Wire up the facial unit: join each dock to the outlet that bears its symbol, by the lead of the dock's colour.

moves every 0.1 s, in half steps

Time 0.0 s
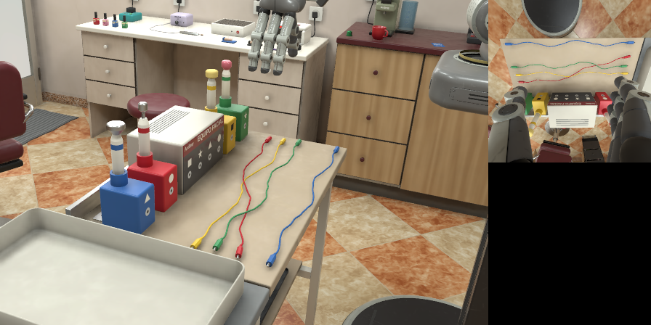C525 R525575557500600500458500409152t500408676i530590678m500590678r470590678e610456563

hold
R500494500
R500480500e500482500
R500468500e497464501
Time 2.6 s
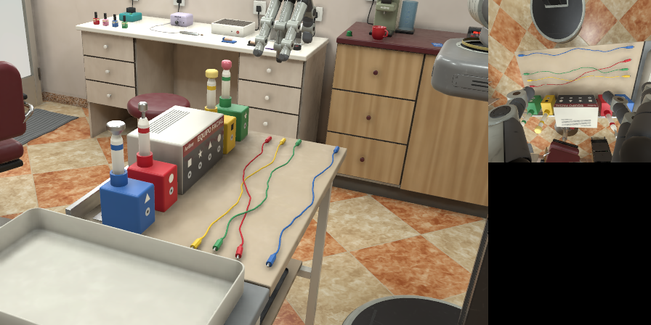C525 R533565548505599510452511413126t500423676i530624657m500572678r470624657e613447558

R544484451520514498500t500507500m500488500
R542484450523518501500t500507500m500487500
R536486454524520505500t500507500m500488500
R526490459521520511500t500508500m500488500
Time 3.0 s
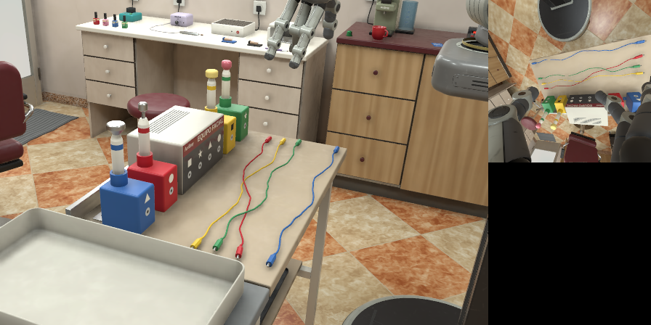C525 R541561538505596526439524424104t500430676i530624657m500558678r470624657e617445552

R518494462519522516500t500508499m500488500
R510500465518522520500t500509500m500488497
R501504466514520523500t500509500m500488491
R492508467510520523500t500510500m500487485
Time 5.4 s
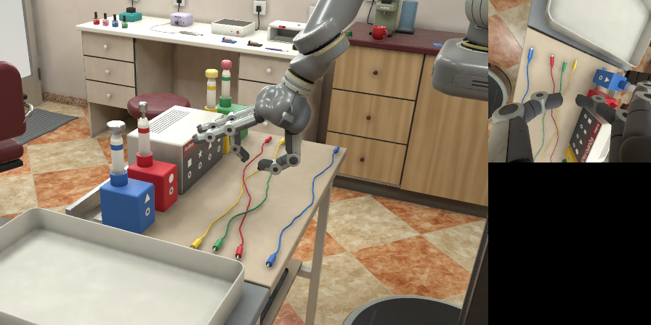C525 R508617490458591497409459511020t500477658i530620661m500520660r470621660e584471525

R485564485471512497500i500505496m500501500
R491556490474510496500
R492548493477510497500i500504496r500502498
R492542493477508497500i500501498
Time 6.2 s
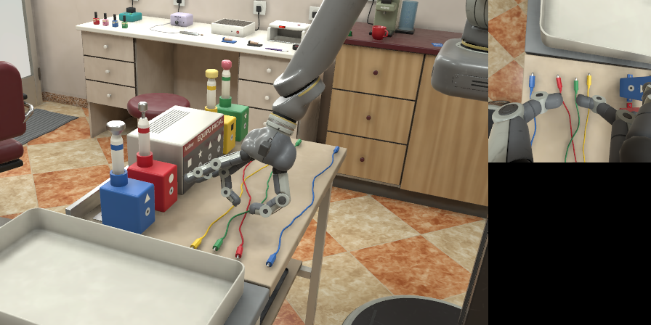C525 R506640486464588470410476537021t500476658i530625656m500521660r470623659e577490509

R504546500477510493500i500500501
R505540504480508492500
R507534505481506492500
R507528505483506493500
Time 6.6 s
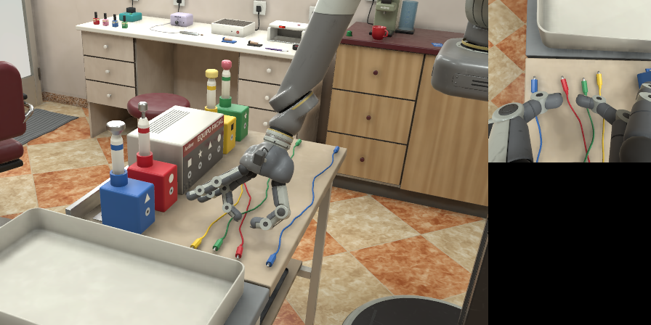C525 R507648486467585459412487545021t500476658i530624658m500521660r470623659e569497514

R507526503485504494500i500501499
R503516503491502496500
R501504503
Ri500502498
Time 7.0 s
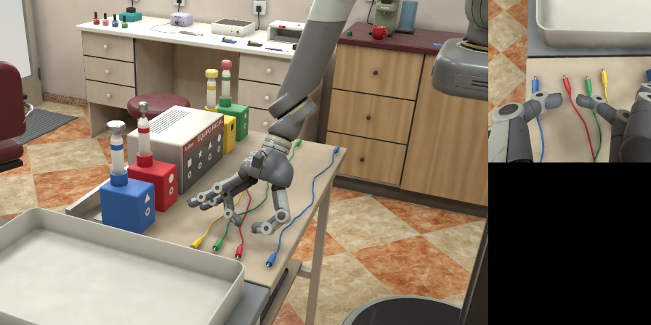C525 R508651487468583455412492547021t500476658i530623658m500521660r470623659e566501518

hold
hold
hold
hold
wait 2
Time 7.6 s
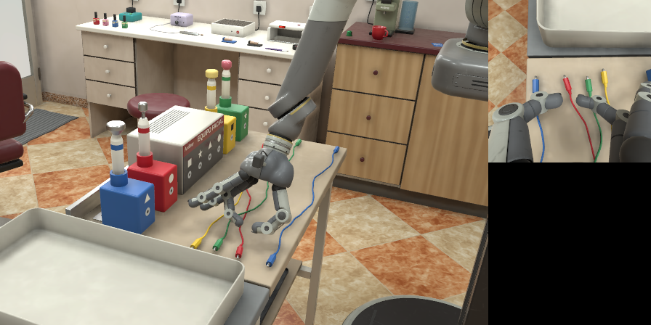C525 R508651487468583455412492547021t500476658i530623659m500521660r470623659e566501518

R492514488e498518488
R486530477e494534483
R488538478e491540485
R491538485t500504500i500502498m500495500r500502498e491536490
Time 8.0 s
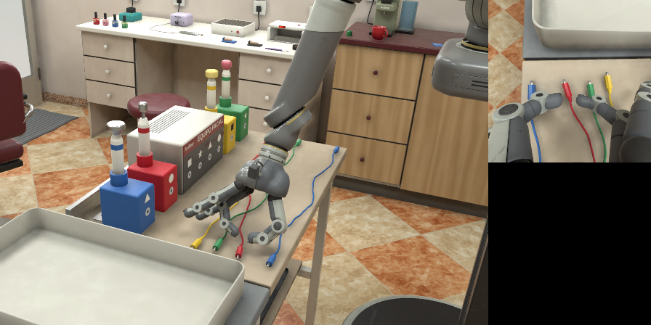C525 R506656483468584455412492547021t500476658i530623659m500521660r470623659e564507516

R496530494t500505500e492530493
R499522497m500495500e496522494
R501512498t500504500m500495499
Rt500503500m500495500
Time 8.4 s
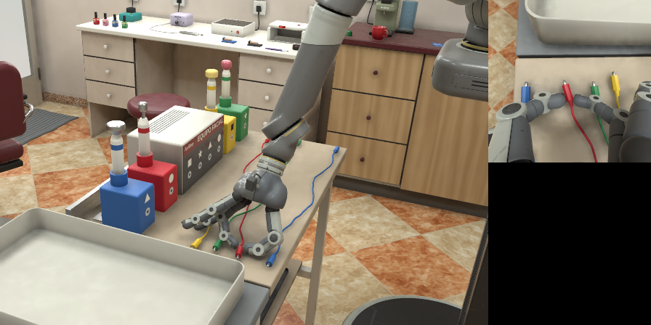C525 R505661482468583455412491547011t500481657i530622660m500516660r470623658e563511514

R500502500t500503501m500495500
Rt500501499i500502498m500496498r500501499
Ri500501499r500499500
Rt500503498i500500499m500495497r500499501
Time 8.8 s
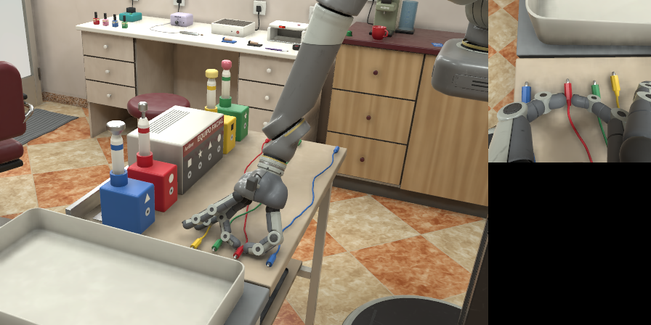C525 R505661482468583455412491547007t500482658i530621660m500512659r470623659e564511514

Ri500500499r500499501
Ri500501499m500496499r500499501
Rt500504499
Rt500504498i500503497m500495498r500497502
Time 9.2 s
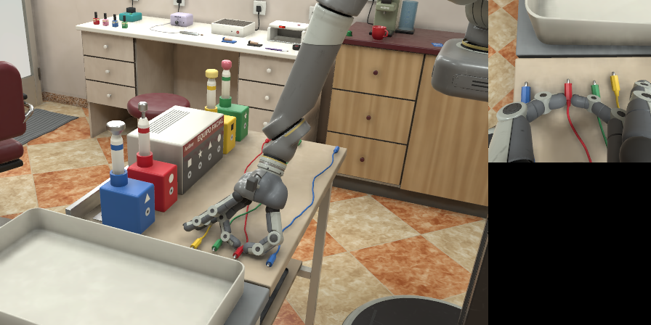C525 R505661482468584456412491547007t500482657i530617663m500512659r470623659e564511514

Rt500505498i500502498m500494497
Rm500493497r500497503
R502500501498500499500t500506497m500492496r500493505
R501490503495500502500
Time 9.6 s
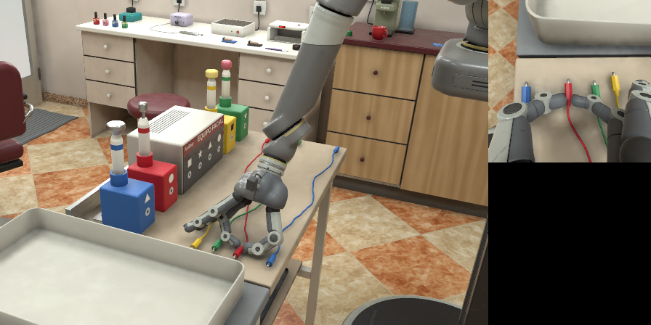C525 R505661482468583455412491547006t500483658i530615665m500512660r470622659e564511514

R499478502490502504500t500507496i500504497m500490495
R500462506482508508500i500503497m500489495r500495504
R500452511476514512500t500508496i500503498r500496503
R496452516476526516500i500501499m500488494r500496503e501480513
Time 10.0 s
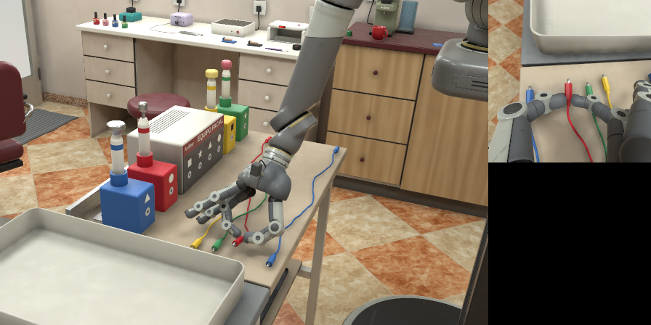C525 R505655483462577449415491551006t500483658i530617664m500512660r470615665e563507518

R494458519478536517500t500509495i500497502m500487493e504488500
R494468521482542517500t500510495i500497502m500486493e506494490
R490476524487546516500t500510494i500497502m500485492r500498501e508500480
R491482527492548514500i500496503m500484491r500498501e515500469
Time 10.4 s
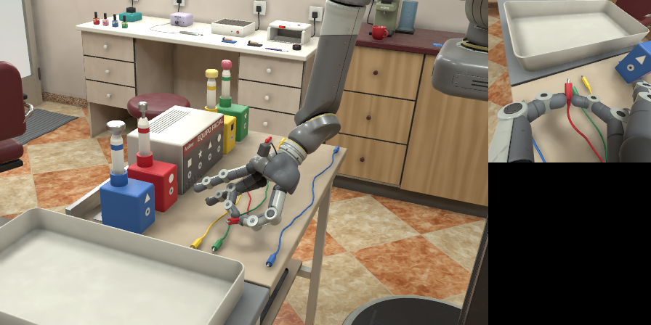C525 R503646487439564453433491574006t500483658i530615665m500512660r470612667e565505516

R493488527495550511500
R492492529499552508500t500511493i500496503m500483490r500499501
R490494535500552504500
R488496534502552501500t500512492m500482489r500498502e530500452
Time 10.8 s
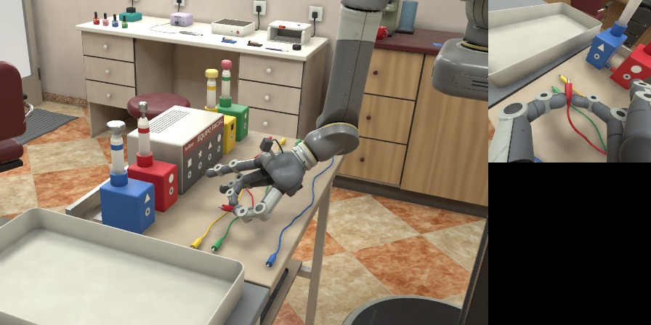C525 R500643496421558481470489595006t500483658i530610668m500512660r470610668e569505509

R488500534502552496500e533500451
R487504536502552494500t500513492m500480488r500497502
R482506538501550492500
R477508536501544487500t500514491i500499500m500479487
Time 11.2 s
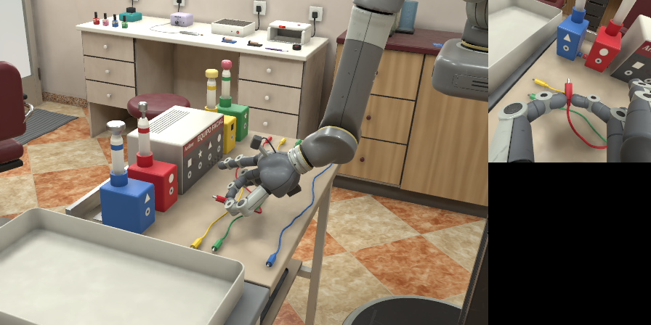C525 R497644505422561512507489599006t500483658i530610669m500512660r470607670e574506501

R471508534500540485500
R467510534498534484500t500515491i500498501m500478486r500498501
R463512532496530483500t500515490i500496502m500477485
R459512533495526481500
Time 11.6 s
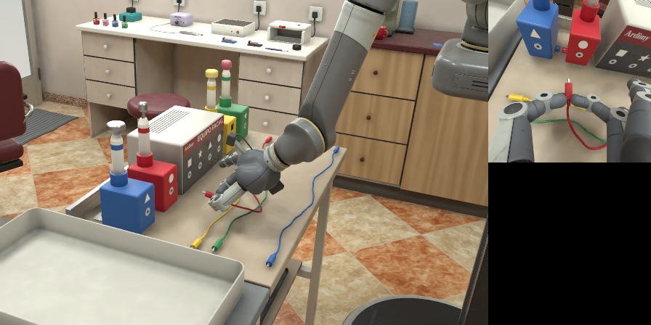C525 R490647513435570531531488594006t500483658i530608670m500512660r470606671e573508501

R457512530495522481500t500516489i500496502m500476484r500498501
R458512528492518482500
R459514526492516484500i500495503r500495502
R462512525493512484500t500514491i500493504m500479487r500493504
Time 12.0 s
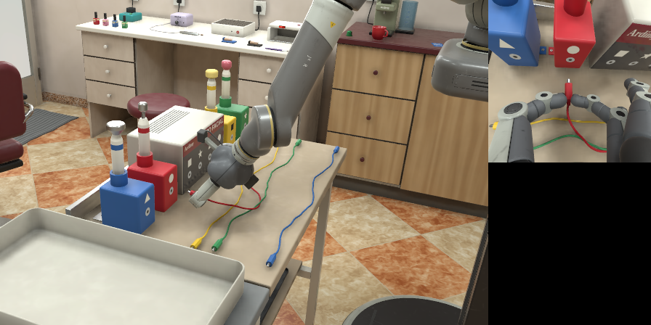C525 R482649518449578535543488590006t500483658i530604671m500512660r470604672e564511513

R470510520493508486500t500511493i500492504m500484491r500492504
R483504510i500493503r500494503
Ri500496502
R501498498
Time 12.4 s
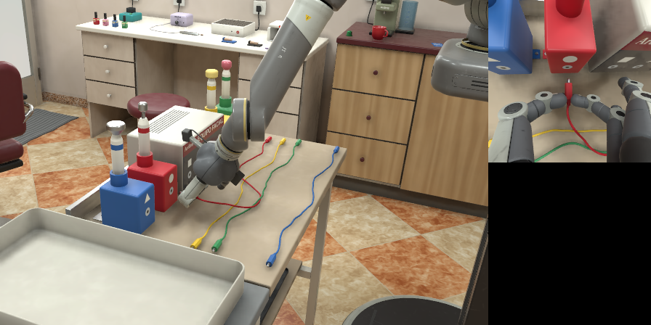C525 R477651522457583535546488588006t500483658i530595676m500512661r470595676e559514522

R500498500500500500500
hold
hold
hold
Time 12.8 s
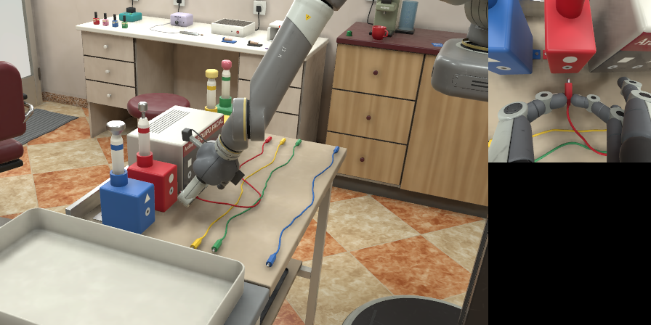C525 R477651522457583535546488588006t500483658i530595676m500512661r470595676e559514522

R485502505500498500500
R471502512
R475502514500498500500
R484500507
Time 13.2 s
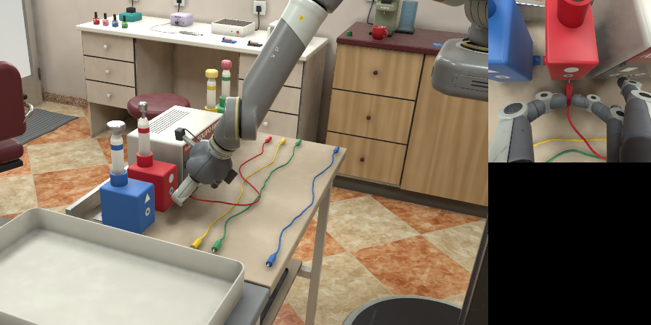C525 R473652523457583534546487588006t500483658i530595676m500512661r470595676e558516525

R492498503
R492498503
R494498504500502500500
R496498505500504500500t500512492m500482489
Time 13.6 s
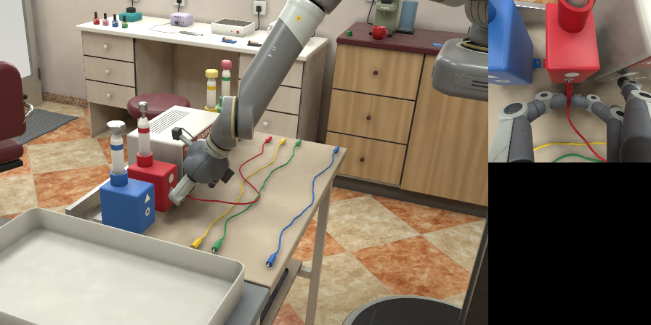C525 R471652524457583534546488588006t500483658i530595676m500512661r470595676e557517526

R493498506t500514491m500479487
Rt500516489m500476484
R491498507t500518487m500473481
R491498507t500520486m500470479
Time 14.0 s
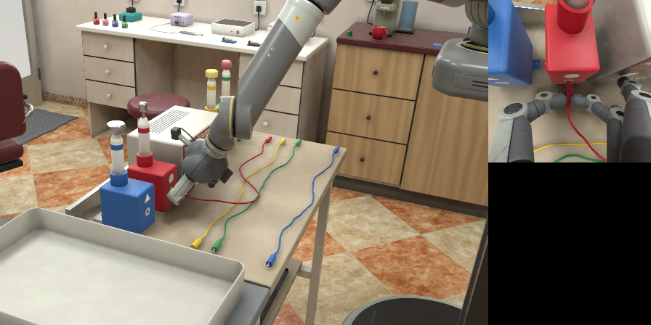C525 R470652524457583535546487588006t500483658i530595676m500512660r470595676e557517526

Rt500522484m500468475
hold
hold
R490498509500502500500m500468476
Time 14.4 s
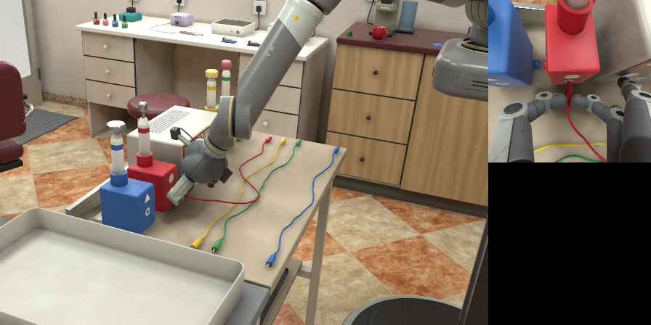C525 R470652524457583535546487588006t500483658i530595676m500512660r470595676e557517526

R489498511500504500500
R489498511
R489498511
R488498513
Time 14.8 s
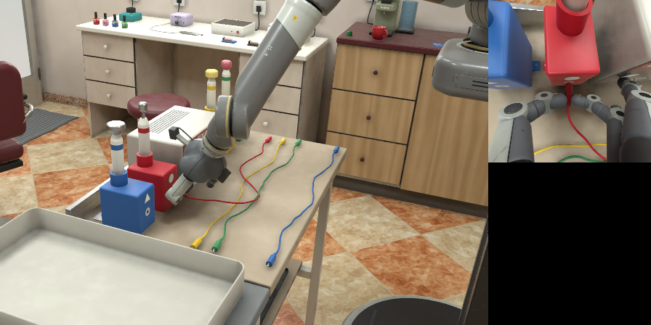C525 R470652524458584535548488587006t500483658i530595676m500512660r470595676e557518527

R487498512
hold
hold
R488498513
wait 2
R494498510t500512493m500482490
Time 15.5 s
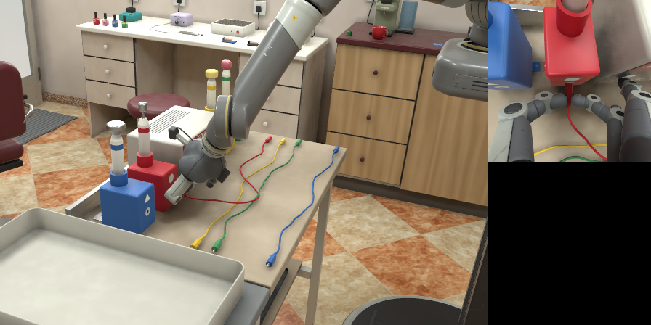C525 R469652524458584535548488587006t500483658i530595676m500513661r470595676e556518527

R501498507503500503500t500500501m500499500
R504502506510498517500t500498500m500501500
R505504504517494528500t500497500m500503500
R504506500519494534500t500496499m500505500
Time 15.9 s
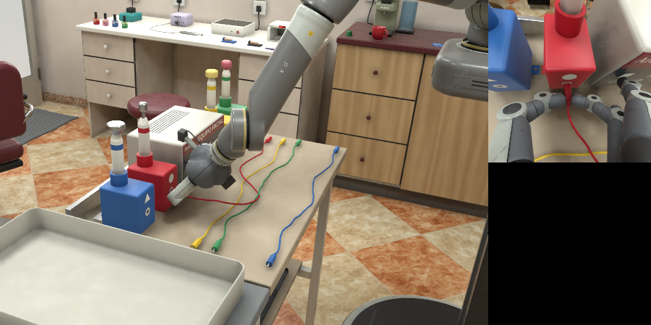C525 R470652525445573540548488587009t500481659i530594677m500514661r470595676e560519517

R503506497520494536500t500496499i500507497m500506500r500508496
R503506497520494536500i500517490r500519490
R505506498520494536500t500499500i500524486r500520488
R505506498522494537500t500501500i500521486r500516489
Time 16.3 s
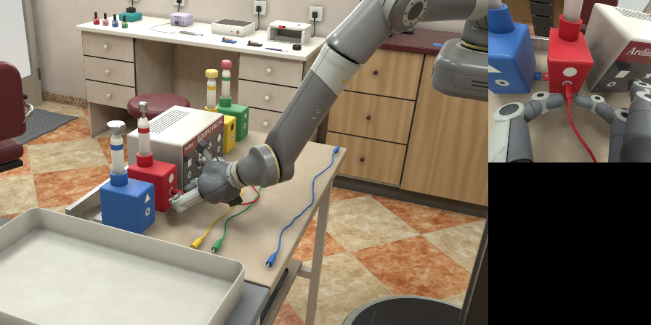C525 R470653525427550546547488587017t500478658i530614666m500519661r470613667e570531497

R504506495520494536500i500514489r500510492
R502504494512496522500i500505495m500500499r500510492
R501502498i500505496
Ri500506495
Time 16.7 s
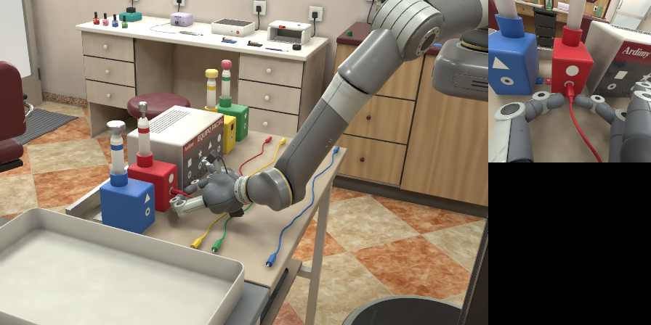C525 R470653524420537548547487588016t500479658i530618663m500519660r470623659e576542490

hold
Ri500505496r500501499
Ri500502498
hold
Ri500502498
Rt500499500m500502500
hold
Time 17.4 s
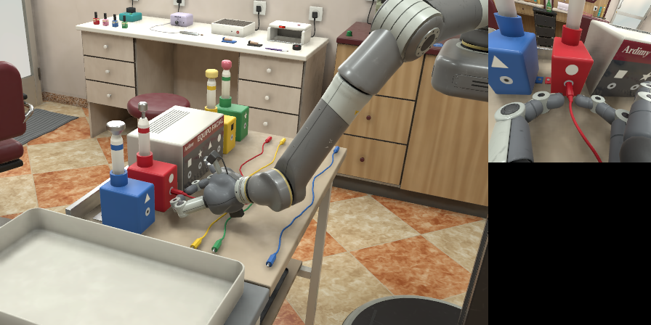C525 R470653524420537548547487588017t500479658i530623659m500520660r470625657e576543490

R503498499498500499500m500501500
R514486497494502493500t500499500
R532474496493506486500
R552460504490514481500
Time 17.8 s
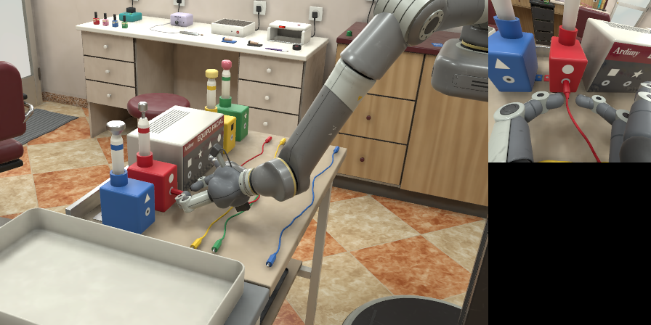C525 R475650524425544549549488586019t500478658i530623659m500520660r470625657e576535490

R573458521489524480500
R584462543489532485500
R590470560493540491500
R587478577498544495500
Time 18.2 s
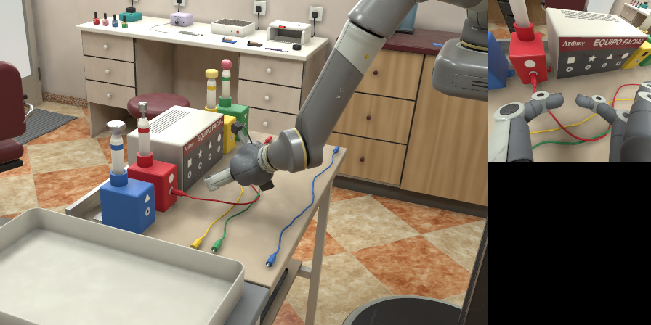C525 R492643532440554559565489576019t500478658i530623659m500520660r470625657e576517493

R580484585497544497500
R571486596497544497500
R561488605496544494500
R552492610494542493500
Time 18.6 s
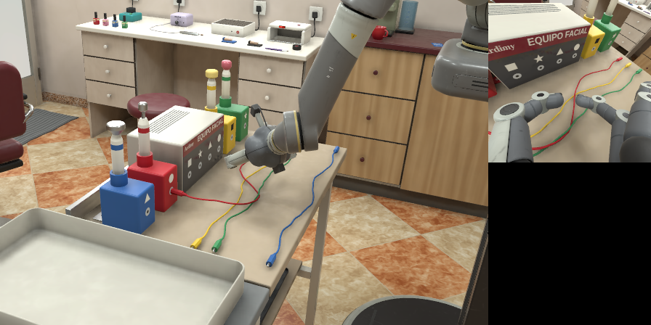C525 R509640555466558574586488549019t500478658i530623659m500520660r470625657e573509500

R546496614491542494500
R541496616490540494500
R534498618489538495500e462480584
R529500620488538497500e464484589
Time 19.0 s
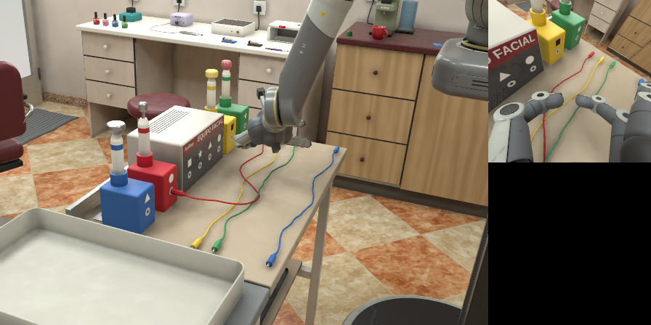C525 R518639578487564576596488526019t500478658i530623659m500520660r470625657e565504517

R527504619486536497500e465488600
R523512619486534497500
R521516619488532497500
R516522615489530500500
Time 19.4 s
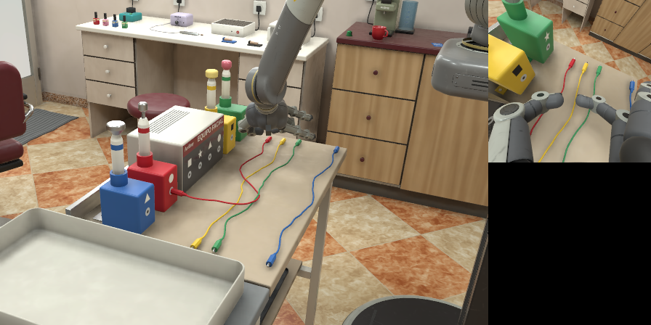C525 R524642607510571569599487498019t500478658i530623659m500520660r470625657e558504539

R513530607489528500500
R510532593491522501500
R503530577493516501500
R501528556495512502500
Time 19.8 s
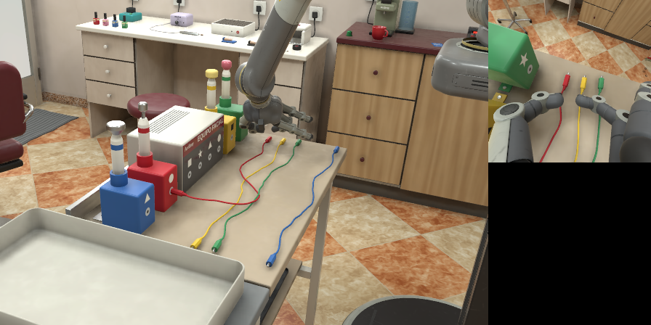C525 R526649625520575563598487484019t500478658i530623659m500520660r470625657e554510560

R501522539497508501500
R500512522499504502500
hold
hold
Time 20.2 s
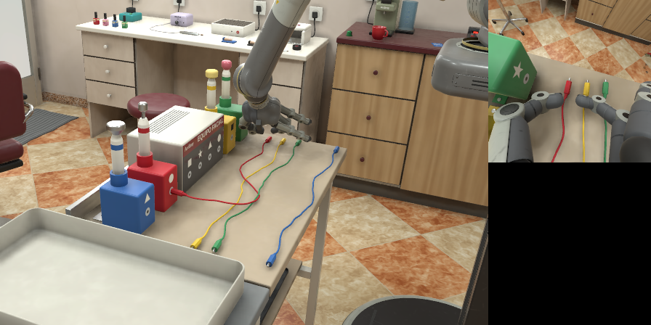C525 R526652630522576561597488480019t500478658i530623659m500520660r470625657e553513565

hold
hold
R504512512
R505526524501500498500
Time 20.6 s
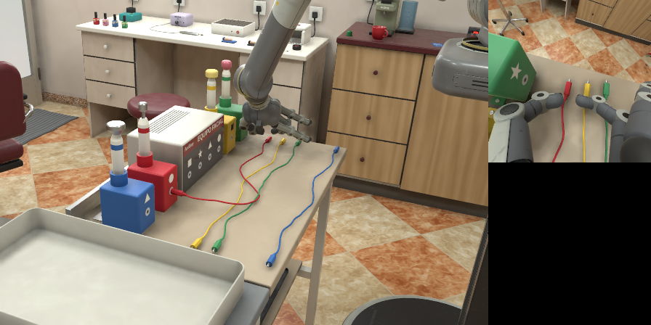C525 R526654632522576561597488480019t500478658i530623659m500520660r470625657e553514566

R505536524
R501534513t500504500i500502498m500496500
R502528505500500500500t500505500m500495500
R501522503
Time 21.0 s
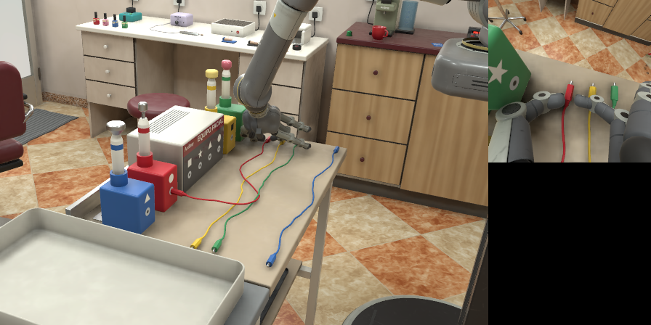C525 R527660634523576561597487480014t500480658i530622659m500518660r470625657e552521568

Rt500504500m500495500
Rm500495500
R503504499t500503500m500495500
Rt500501499i500502498m500494497r500499501
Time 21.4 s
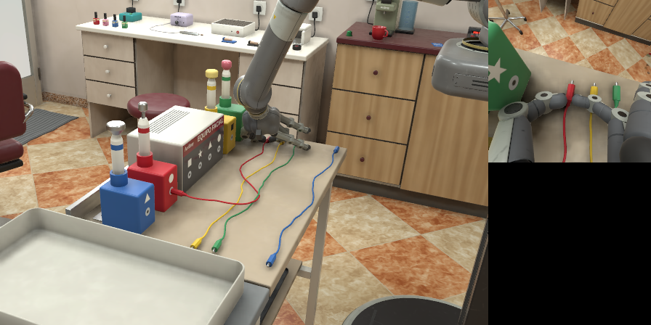C525 R526661635523576561597487480007t500483658i530622659m500514661r470625657e552522568

Rt500509494i500499501m500482488r500494505
Rt500516489i500496504m500471478r500493506
Rt500519488i500492506m500469476r500493506
Rt500520487i500491507m500468476r500492506
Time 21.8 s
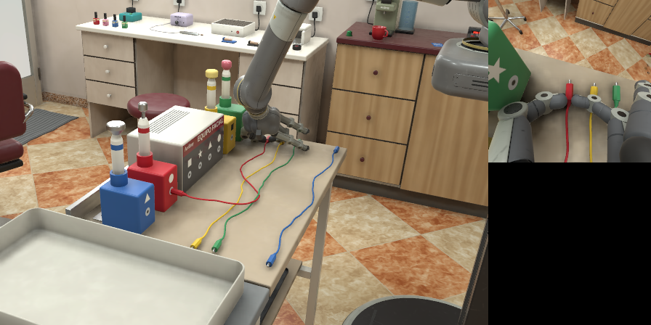C525 R526661635523576561597487480006t500484657i530616664m500513660r470620661e552522568

Ri500492506r500492506
Ri500492505r500492506
R502502501t500521486i500494504m500468476r500492506
R501490498i500495503
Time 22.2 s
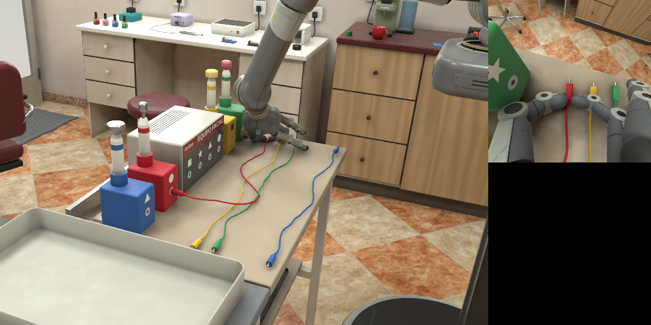C525 R527661634524576561597486480006t500484658i530607670m500513660r470616664e552522569

R502474496502496501500i500494503r500492506
R507452488504486502500i500496502r500492505
R512438475506478500500t500518488i500495503m500471479r500492505
R518442462509468499500t500514491i500492504m500476484r500492505
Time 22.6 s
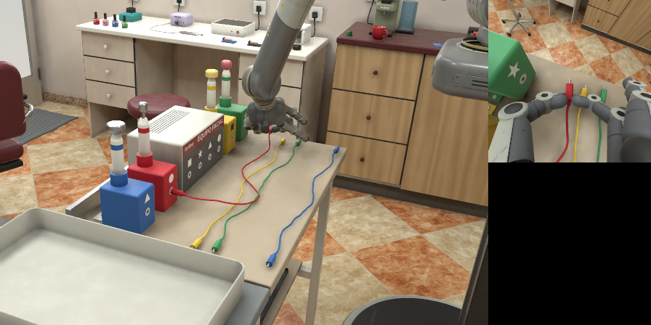C525 R528650631515574566599487492006t500484658i530602674m500513660r470606671e553512562

R521454454511462500500t500511493m500480488r500492505
R519466454509462499500t500509494i500496502m500484490r500493504
R514474456508464501500i500498501r500497501
R510482461506468500500i500499500
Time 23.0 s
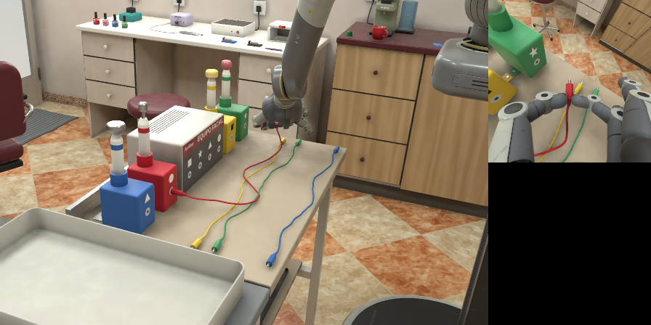C525 R532643621495570571597488520006t500484658i530596677m500513660r470598675e557506537

R504488463504470500500e524518398
R500492468504474500500r500498501e523518417
R498492469504478500500
R495494470502476501500
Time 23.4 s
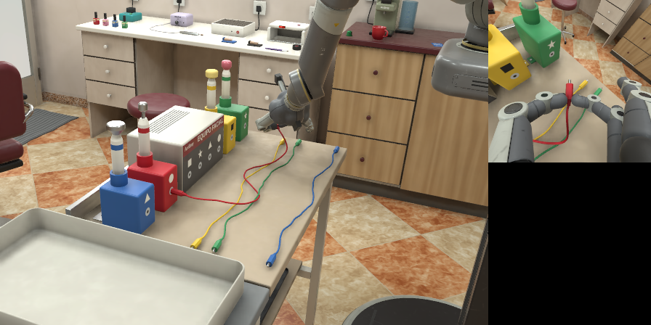C525 R531641614481568571592487538006t500484658i530595677m500513660r470597676e562509518

R494498467502474501500
R486498455500466500500t500511494m500482489r500499500
R474500442500458500500
R463506433498454499500t500513492m500479486r500499500
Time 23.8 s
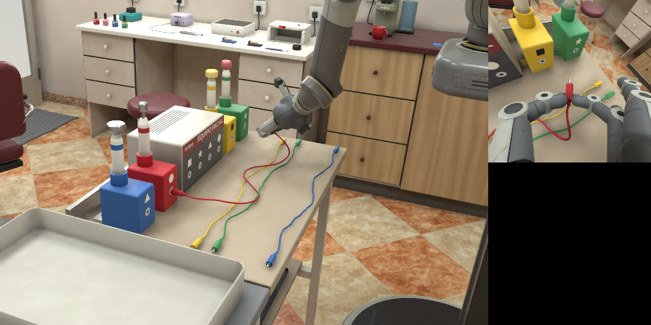C525 R527641602462568563578486561006t500484658i530595676m500513660r470596676e563504520

R451512430494452498500t500515490m500476483r500499500
R438520436493452495500t500517489m500473481
R430526450491456494500t500519487m500470478
R429532467492466493500t500520486m500468475
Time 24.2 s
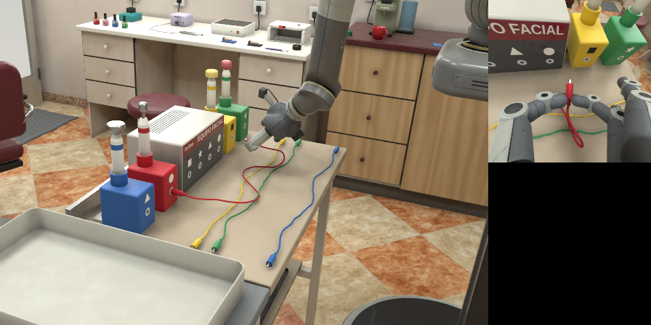C525 R515645590448572546555487582006t500484658i530595676m500513660r470595676e561502528

R436532482495476491500
R449526492494486493500
R462518498495492496500
R480510501497496497500
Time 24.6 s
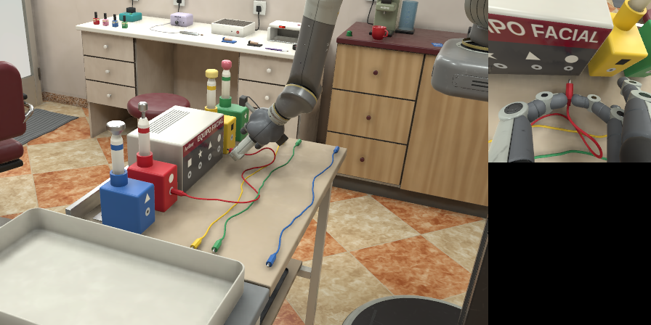C525 R503651587446576537544487589006t500484658i530595676m500513660r470595676e558505535

Ri500499500m500469477r500499500
Rt500516489i500496501m500474481r500496502
Rt500513492i500493503m500478486r500492503
Rt500510494i500495502m500483490r500494502
